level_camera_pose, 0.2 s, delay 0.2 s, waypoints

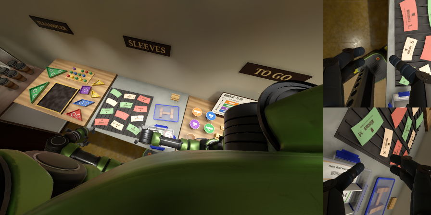R -142 836 186, -36 73 58, -33 -68 66, 47, tips 0 -33 145, 12 32 147, -12 32 147. L -474 737 119, -14 99 5, 41 1 91, 45, tips 0 32 145, 12 -31 146, -12 -30 147. Base. Camera 954, 0 91 41, 100 0 0
R464709296464573558467432566047t500500500i500500500m500500500 L382684280486599505541501591045t500500500i500500500m500500500 B500500500

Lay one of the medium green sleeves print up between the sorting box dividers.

R452714297451580534416446505047 Lt500501500 B500499500
